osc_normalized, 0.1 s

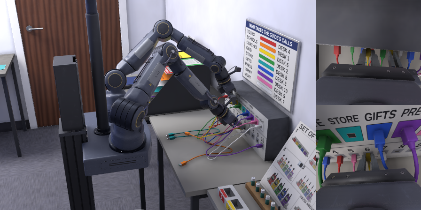R 636 -17 76, 75 0 -66, 0 -100 0, 14. L 640 98 159, 40 -2 -91, 0 -100 2, 14. Base. Camera -92 -1559 938, 18 90 -40, 98 -21 -3

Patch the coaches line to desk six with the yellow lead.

[-0.001, 0.002, 0.001, 0.003, -0.004, 0.001, 0.50, -0.003, 0.000, 0.001, 0.005, -0.002, 0.000, 0.50, 0.000, 0.000, 0.000]
